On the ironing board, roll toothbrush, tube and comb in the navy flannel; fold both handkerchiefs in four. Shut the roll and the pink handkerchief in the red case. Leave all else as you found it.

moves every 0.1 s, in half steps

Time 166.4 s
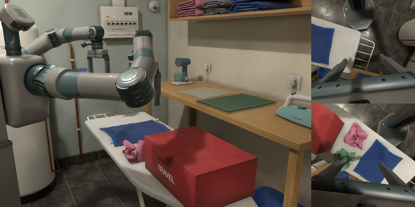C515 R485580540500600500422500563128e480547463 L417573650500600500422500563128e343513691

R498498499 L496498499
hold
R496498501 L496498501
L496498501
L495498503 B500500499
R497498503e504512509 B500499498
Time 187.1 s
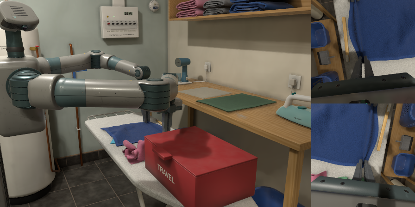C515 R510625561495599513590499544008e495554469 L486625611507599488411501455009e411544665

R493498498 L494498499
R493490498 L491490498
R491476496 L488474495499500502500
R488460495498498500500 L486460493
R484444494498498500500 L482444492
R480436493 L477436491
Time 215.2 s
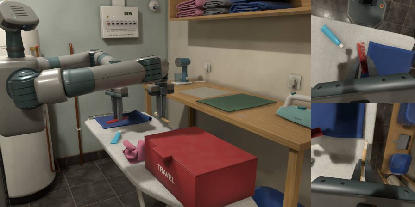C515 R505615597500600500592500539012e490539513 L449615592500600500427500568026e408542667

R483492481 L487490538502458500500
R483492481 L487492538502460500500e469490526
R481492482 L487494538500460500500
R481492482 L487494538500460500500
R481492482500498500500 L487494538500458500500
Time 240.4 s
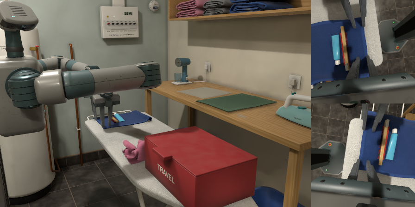C515 R432625597490598520589500545025e489545517 L418625628512597477410500455026e344553696

R500502500500500502496 L501506496498502500495
L501504496
R500504500
hold
R500504500500500500495 L501502498500500500495
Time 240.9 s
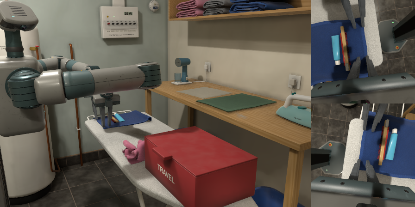C515 R433625597490597520589500545017e489546517 L418625628511597477410500456017e344553696

R502502500
R502502500500500500495 L501502498500500500495
R502504500 L501504498
R502504500502500500496 L501504498500500500496
R504504499 L502502500
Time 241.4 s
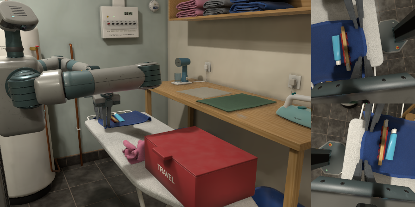C515 R433625597490597520589500545009e489546517 L418625628511597477410500456009e345553696

R504504499500500500497 L502504500500500500497
R504504501
R504504501 L502504500
R506504501 L504504501
hold
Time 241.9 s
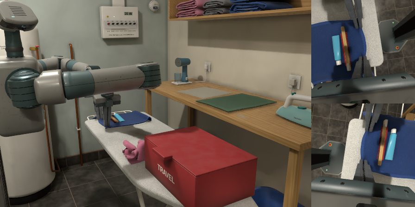C515 R433625598489597520589501545004e489546517 L419625628511597477410500456005e345553696

L504502501500500500490
hold
L502504500
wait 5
R504502499
L502502500
R504504499
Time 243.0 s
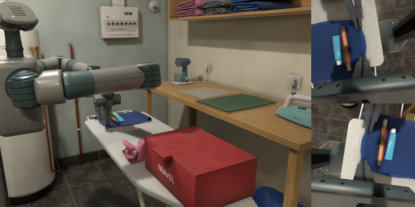C515 R433625598489597520589501545004e489546516 L419625628511597476410500456004e345553696

L502504500
hold
hold
hold
hold
hold
hold
hold
hold
L502502500
hold
L502504500
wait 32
R501500498 L502500500
R502496500 L502496500500498500500
R504488499500502502500 L502488500499498502500
R506482501499502504500 L504482501499498504500
R506474501498502507500 L504474501498498507500
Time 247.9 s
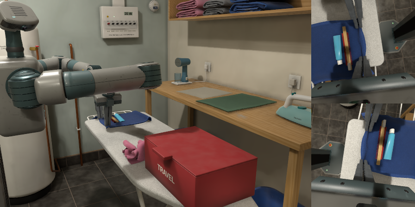C515 R434624598489597520590502544004e490546516 L420624628510597476410498456004e346553696

R509470502496500507500 L506470501496500507500
R511470503495500512500 L509470502495500512500
R514472505493500514500 L511472503493500514500
R516474506494500516500 L515474505494500516500
R518476506492500516500 L518474506492500516500
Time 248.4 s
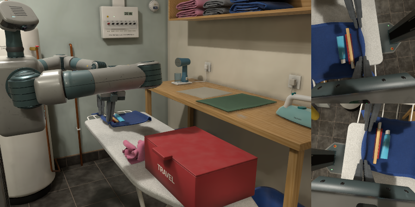C515 R437618599481597516589510544004e490545515 L421618629503596472411490456004e349550695

R518478508492500516500 L520476507492500516500
R520480507492500516500 L521478509492500516500
R521484509492500516500 L523484509492500518500
R523488509492500518500 L523488509492500518500
R523490509490500519500 L523492509491500521500
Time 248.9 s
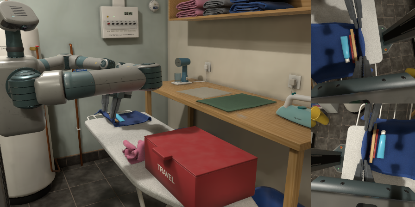C515 R440615601471595511588522543004e490547515 L425615631493594467413478457004e357549694

R523492509491500521500 L523492509491500521500
R521494509491500521500 L521494509491500521500
R521494509491500521500 L523494509491500521500e550500486
R523494509491500521500 L523494509491500521500
R523494509490500519500 L523492509491500521500
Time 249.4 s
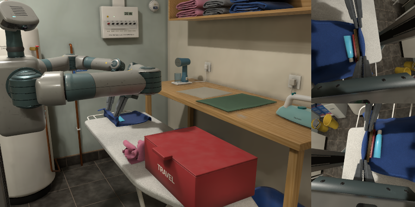C515 R445613604457590504583538541004e489551517 L431614634478589460417462459004e366550692

R523496509491500521500 L523494509491500521500
R523494509491500521500 L523494509491500521500
R523496509489500521500 L523496509491500521500
R523498509489500521500 L523498509491500521500
R523502509488500519500 L523502509491500521500
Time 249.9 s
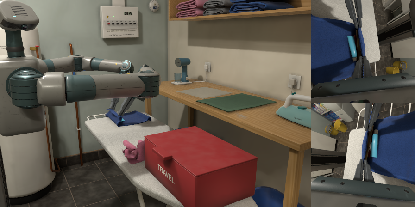C515 R450613606444583497576553537004e487556522 L435613636466582454424447462004e376551688

R523504509490500519500 L523504509491500521500
R523508509490500519500 L523508509491500521500
R521510509490500519500 L523508509490500519500
R518510508492500518500 L518510508492500518500
R516508506494500516500 L516508506492500516500
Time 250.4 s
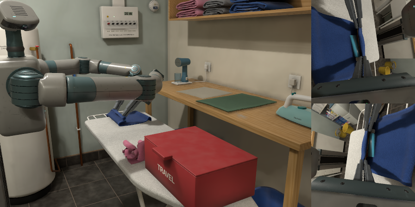C515 R455615608433574492568565533004e483561530 L440615639455573449432435466004e386555683

R511508503495500512500 L511506503495500512500
R509506502496500509500 L509504502496500509500
hold
hold
hold
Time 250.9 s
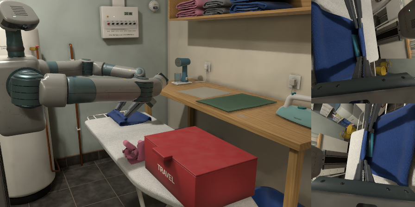C515 R457616609429569490564570531004e481563534 L442616640451569447436430468004e391557681

hold
hold
hold
R501498498 L501498498
R504498499 L504498499
R506496501 L508498500498500500500
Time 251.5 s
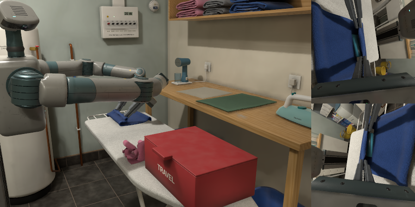C515 R457616610429569490564570531004e481563534 L442616640451569447436430468004e391557680

R509496504 L511498503
R514496505 L515498505
R518498506 L516498506
R518498506 L518498506e533494482
R518498506e481496531 L518498506e533488482
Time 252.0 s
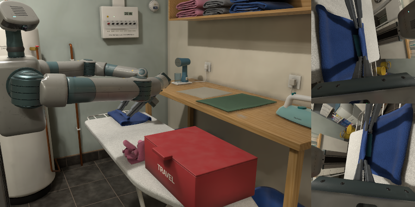C515 R461616611429569490564570531004e479563537 L446616641450568446437429469004e394557679

R518500506 L520500506e530484478
R518502506 L520500507e532488478
R516508506500500498500 L518506508501500498500
R514512505 L516512506
R514514505501500498500 L514514505
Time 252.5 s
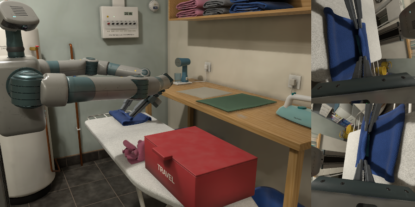C515 R464617613429569490564570531004e476562542 L449617643451569446436430469004e398555676

R511516502501500498500 L509516504
R506518499 L506516501
R503516497 L504516499
R501512498 L501512498
R500508498 L500510498
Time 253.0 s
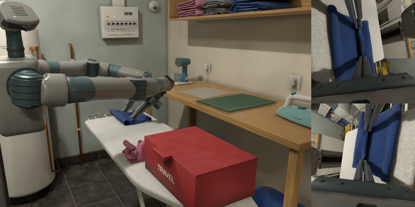C515 R466621614429570490565570532004e474564545 L451621644451569446436430468004e400557674

hold
hold
hold
hold
hold
R497498495
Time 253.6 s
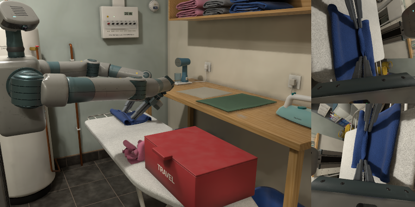C515 R466621614429570490565569532004e474564545 L451621644451569446436430468004e400557674

R494498493
hold
hold
hold
hold
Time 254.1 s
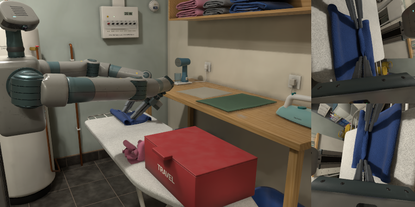C515 R466621614429570490565569532004e474564544 L451621644451569446436430468004e400557674

L495496495502500500510
L492494494502500500513
L495488497
L500482500
L506478507
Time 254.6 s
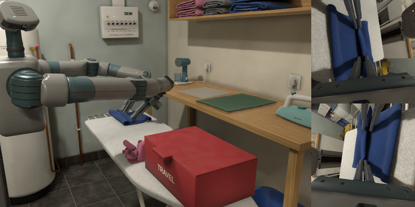C515 R466621614429570490565569532004e474564544 L451620644451569447436430468017e399557675

L511476512500500500503
L514476515
L516476515500500498508
L511476510504502491500
L505474505508502484510
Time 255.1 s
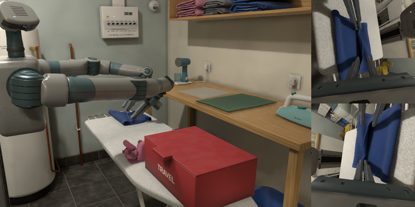C515 R466621614429570490565570532004e474564544 L454616647453571447434432468038e402555673

L500474498513502478500
L495472495514500474509
L491474490516500472500
L491476488515500470510
L488480484517500469500
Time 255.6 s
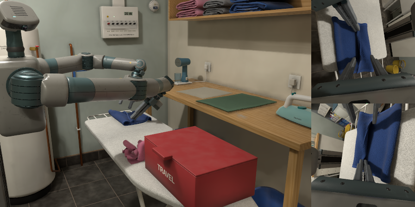C515 R466621614429570490565570532004e474564544 L453612646465582455424446463057e391548680

L488484482517500469508
L485488481518500471500e443474528
L487494479516502472506e448474523
L486498477514502474500e455480519
L486500475515502476505e457490519
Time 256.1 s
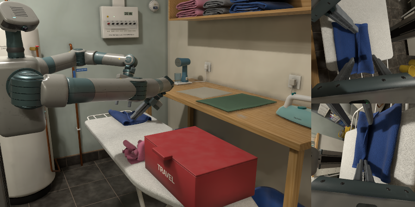C515 R466621614429570490565570532004e474565544 L450610643484593466415469458076e380542686

L486500475513500478500e464490515
L487500472513500478507e466496514
L487502470513500478500e470496511
L489500470513500476506e473494508
L492502473515500476500
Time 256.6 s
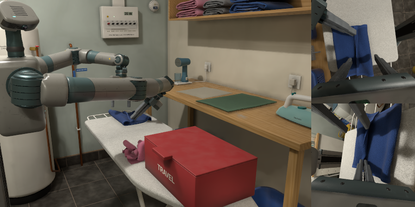C515 R466621614429570490565570532004e474564544 L448611638498597475411487456089e372540689

L494506477513500476500
L498514482510500481500
L499522488507500488500
L502526491504500493500
L501526494
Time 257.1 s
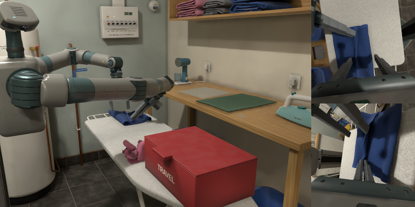C515 R466621614429570490565569532004e474564544 L448614635509598481410499455089e369540690

L501520494501500498500
L499514496
hold
L500504498
L500500498
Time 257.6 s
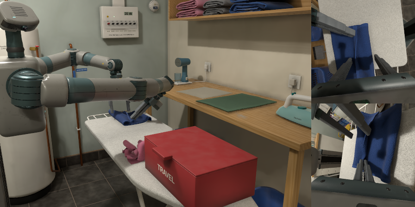C515 R466621614429570490565569532004e474564544 L448617635509598482410500455089e369542690

hold
hold
R497496495500500500503 L502496500500500500505
R494496493500500500512 L504496501500500500519
R494492493 L509494502
R495488495 L511494502
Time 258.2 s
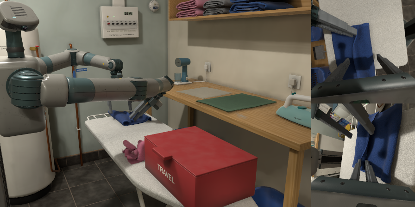C515 R465621613429570490565570531016e475564544 L448617635509598482410500455108e369542690

R503484497 L509496502500502498500
R512480499500500500503
R519480502
R521478501502500500503 L500496498500500500500
R518476498501500498500
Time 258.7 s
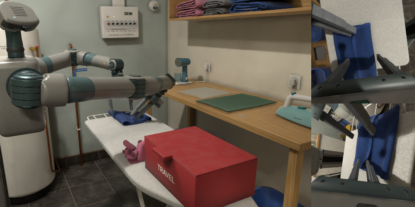C515 R468618614429570490564570531022e473562547 L450617636510598481410501456108e369542690

R517476494505500495508
R514476490510502489500 L499498496
R514476488514504482507
R511476485517504477500
R508474484519504477507
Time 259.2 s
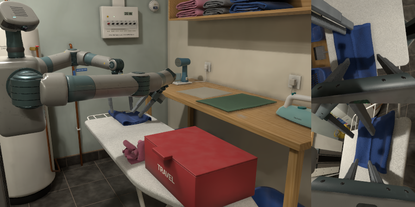C515 R471614613435576495570562535037e479558538 L450617636510598481410500456108e370542690

R506476482520504479500
R506476480520504479504
R504478481518504481500
R502480481515504484500
R500484484512502489500
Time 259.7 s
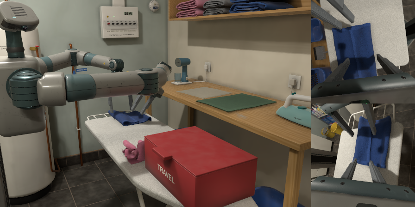C515 R472610610446584506579548539048e487553522 L450617636510598481410500456108e369542690

R499488486508502492500
hold
R499496494501500498503
hold
hold
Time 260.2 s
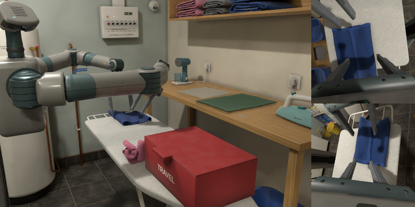C515 R473608609450586510581542540051e489551518 L450617636510598481410500456108e369542690

hold
hold
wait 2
R501498498
hold
hold
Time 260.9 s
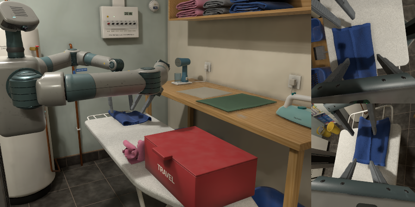C515 R473608609450586510581542540051e489551518 L450617636510598481410500456108e369542690

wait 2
L497498497502500500500
L495498495502500500496
L492498494504500499500
L491498490505500497496
L489498488507500496500
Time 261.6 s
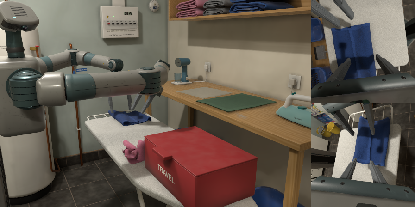C515 R473608609450586510581542540051e489551518 L449617635510598483410502456100e369542690

L487498489509498496496
L487500487511498495500
L487502489513498495496
L489508490
L494512493508500498496
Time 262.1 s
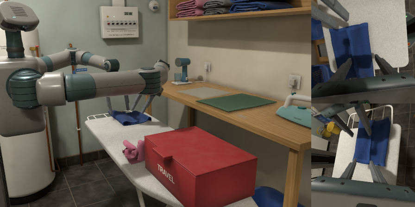C515 R473608609450586510581542540051e489551518 L447617634514599490411508455092e369541690

L497516497
L500518498502500500496
L500518498
L498518499
L498516499
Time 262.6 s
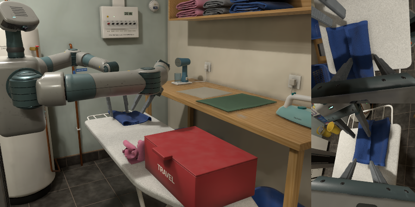C515 R473608609450586510581542540051e489551518 L446621634514599491411509456084e370542690

L499514496
L499510496
L499508496
hold
hold
